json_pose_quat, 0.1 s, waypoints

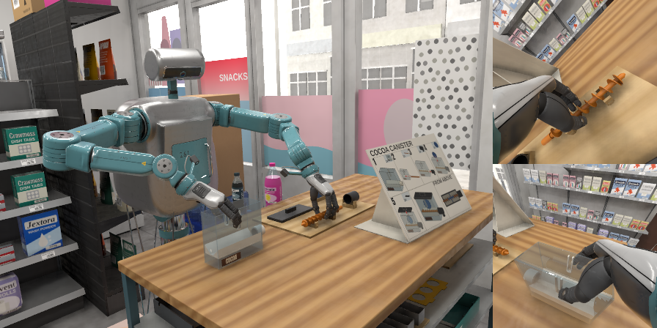R 509 -282 120, 11 54 -83, 98 -21 0, 58, tips 15 11 124, 20 84 125, 4 84 125. L 636 80 36, 0 0 -100, -98 22 0, 22, tips 15 -28 125, 21 -65 126, 4 -66 126. Base. Camera 1152 -1108 493, -56 81 -21, 83 56 -5
{"right": {"position": [0.509, -0.282, 0.120], "rotation": [0.183, -0.745, -0.601, -0.224], "gripper": 0.058, "thumb": [0.015, 0.011, 0.124], "index": [0.020, 0.084, 0.125], "middle": [0.004, 0.084, 0.125]}, "left": {"position": [0.636, 0.080, 0.036], "rotation": [0.002, -0.626, 0.780, 0.001], "gripper": 0.022, "thumb": [0.015, -0.028, 0.125], "index": [0.021, -0.065, 0.126], "middle": [0.004, -0.066, 0.126]}, "base": [0.000, 0.000, 0.000]}

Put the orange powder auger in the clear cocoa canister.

{"right": {"position": [0.508, -0.282, 0.121], "rotation": [0.184, -0.745, -0.601, -0.224], "gripper": 0.044, "thumb": [0.017, 0.045, 0.117], "index": [0.020, 0.063, 0.122], "middle": [0.004, 0.071, 0.123]}, "left": {"position": [0.632, 0.077, 0.051], "gripper": 0.007, "thumb": [0.016, -0.036, 0.122], "index": [0.020, -0.058, 0.124], "middle": [0.004, -0.063, 0.125]}, "base": [0.000, 0.001, -0.001]}
